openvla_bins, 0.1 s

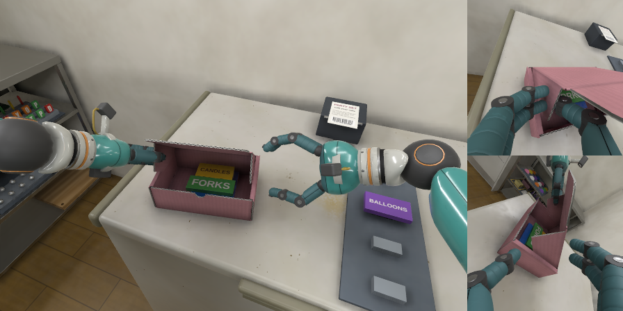R 78 27 501, -85 6 52, -8 -100 -2, 68, tips 0 -43 146, 12 42 147, -12 42 147. L -164 2 546, 48 6 88, 87 8 -48, 0, tips 0 12 146, 12 -2 144, -12 -3 144. Base. Camera 1269, 0 -74 -68

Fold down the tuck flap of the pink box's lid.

120 127 132 128 126 127 140 128 128 128 128 128 128 128 128 128 128 128 128 128 128 128 0 128 128 128 128 128 128 128 128 128 128 128 128
